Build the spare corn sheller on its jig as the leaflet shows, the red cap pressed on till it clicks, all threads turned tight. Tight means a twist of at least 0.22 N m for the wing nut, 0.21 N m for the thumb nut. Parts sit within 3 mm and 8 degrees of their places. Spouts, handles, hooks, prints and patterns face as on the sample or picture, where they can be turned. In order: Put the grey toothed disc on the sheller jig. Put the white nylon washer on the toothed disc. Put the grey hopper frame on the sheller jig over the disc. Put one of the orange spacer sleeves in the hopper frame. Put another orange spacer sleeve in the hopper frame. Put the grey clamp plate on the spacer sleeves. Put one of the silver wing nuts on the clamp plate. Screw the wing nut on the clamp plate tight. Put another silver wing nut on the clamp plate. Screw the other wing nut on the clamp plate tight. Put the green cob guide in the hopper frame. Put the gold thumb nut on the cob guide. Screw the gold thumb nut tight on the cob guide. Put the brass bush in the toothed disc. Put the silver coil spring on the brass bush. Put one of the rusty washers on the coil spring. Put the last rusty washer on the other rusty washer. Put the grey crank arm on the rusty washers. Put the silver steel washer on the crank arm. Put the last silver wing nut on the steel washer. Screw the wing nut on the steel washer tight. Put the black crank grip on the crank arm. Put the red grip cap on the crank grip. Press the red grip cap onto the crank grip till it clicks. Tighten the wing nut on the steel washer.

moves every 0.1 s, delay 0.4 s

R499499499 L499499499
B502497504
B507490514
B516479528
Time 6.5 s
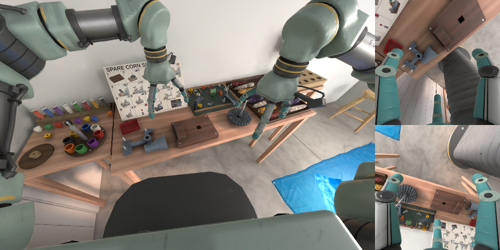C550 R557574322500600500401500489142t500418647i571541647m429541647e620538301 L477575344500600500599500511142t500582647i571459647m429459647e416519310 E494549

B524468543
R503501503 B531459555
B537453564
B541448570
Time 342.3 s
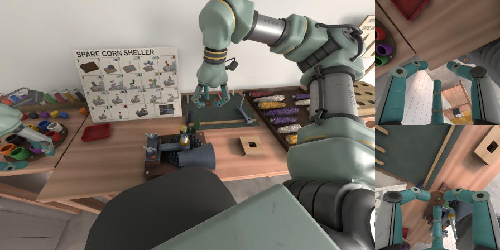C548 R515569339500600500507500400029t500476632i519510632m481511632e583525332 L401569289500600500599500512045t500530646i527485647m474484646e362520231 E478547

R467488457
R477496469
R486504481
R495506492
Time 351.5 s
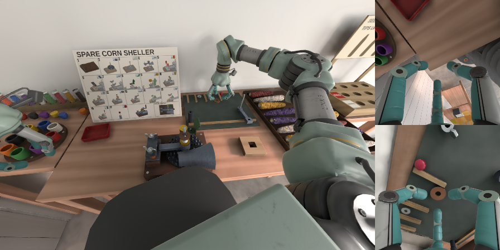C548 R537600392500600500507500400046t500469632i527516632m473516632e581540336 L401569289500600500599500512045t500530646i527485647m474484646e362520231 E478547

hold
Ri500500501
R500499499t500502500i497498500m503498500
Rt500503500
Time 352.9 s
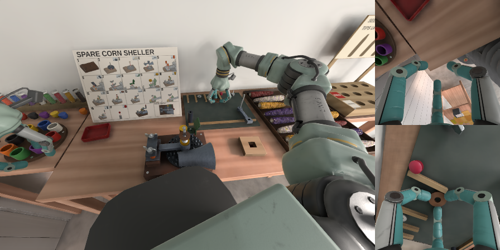C548 R537605392499600500507500400030t500477633i520512633m481512633e582543336 L401569289500600500599500512045t500530646i527485647m474484646e362520231 E478547

hold
hold
Ri496497498
R500500499
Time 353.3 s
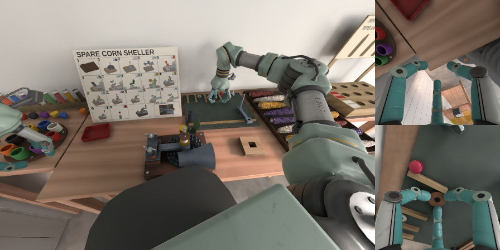C548 R537605392499600500507500400030t500477632i520511632m481511632e582543336 L401569289500600500599500512045t500530646i527485647m474484646e362520231 E478547

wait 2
R500491498
R498481494
R491472483
R484469470
R476469457
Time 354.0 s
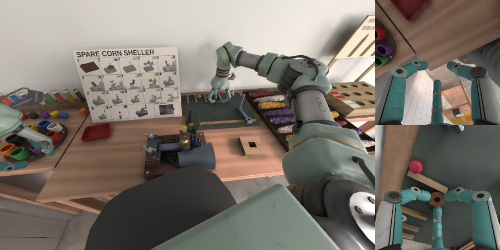C548 R537605392499600500507500400029t500477632i519511632m481511632e582543336 L401569289500600500599500512045t500530646i527485647m474484646e362520231 E478547

R472470448
R470471444
R469472443
R469473443
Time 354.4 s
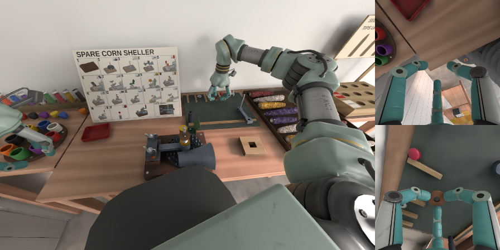C548 R534597386500600500507500400029t500476632i519511632m481510632e583540335 L401569289500600500599500512045t500530646i527485647m474484646e362520231 E478547

R469473442
R469473442
R469472443
R469472443
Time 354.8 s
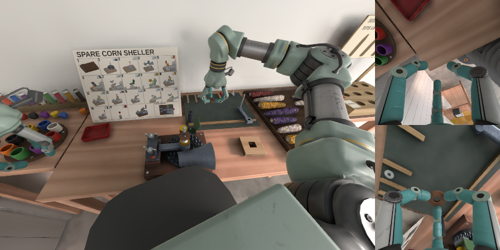C548 R526588370500600501507501400029t500476632i519511632m481510632e586535333 L401569289500600500599500512045t500530646i527485647m474484646e362520231 E478547

R469473443
R469473442
R470473442
R470473443
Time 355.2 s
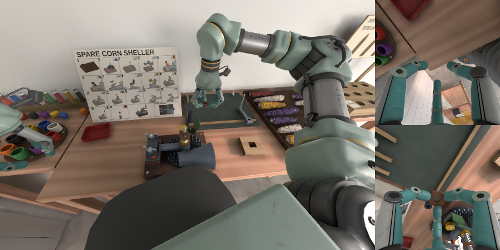C548 R515580351500600501507501400029t500476632i519511632m481510632e583531334 L401569289500600500599500512045t500530646i527485647m474484646e362520231 E478547

R470473444
R471475447
R475478452
R482489465t500504498i496496497
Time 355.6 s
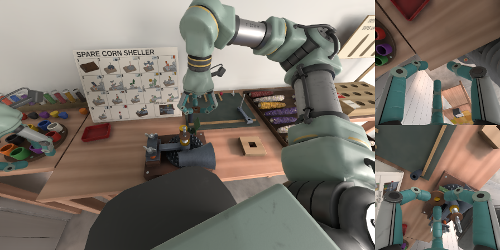C548 R503570330500600501507501400029t500477632i519511632m481510632e573525336 L401569289500600500599500512045t500530646i527485647m474484646e362520231 E478547

R490500478
hold
R500504497
hold
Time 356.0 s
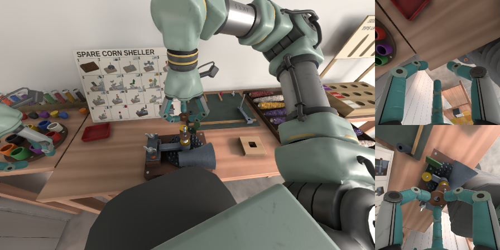C548 R494562313500600501507501400029t500477632i519511632m481510632e559519337 L401569289500600500599500512045t500530646i527485647m474484646e362520231 E478547

hold
hold
hold
hold
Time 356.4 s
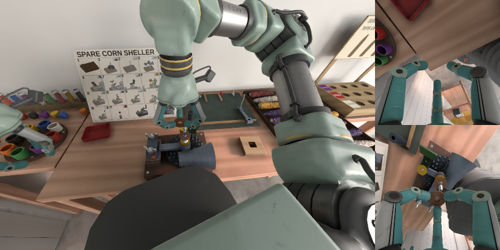C548 R492563309500600500507500400029t500476632i519511632m481510632e554519338 L401569289500600500599500512045t500530646i527485647m474484646e362520231 E478547

hold
hold
R502499500
Rm503498499
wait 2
Ri497496498m502498499
Rt500503499i497497498
Rm503498498
